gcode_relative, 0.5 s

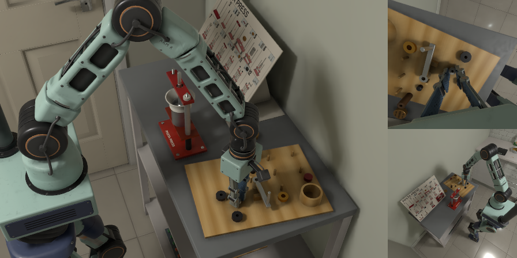R 459 -139 33, 0 0 -100, -87 -50 0, 18. Base. Camera 82 -848 1089, 24 66 -71, 94 -35 -1

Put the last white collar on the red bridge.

G91 G1 X-5.0 Y34.0 Z83.5 A0.0 B0.0 C0.0 S9.2
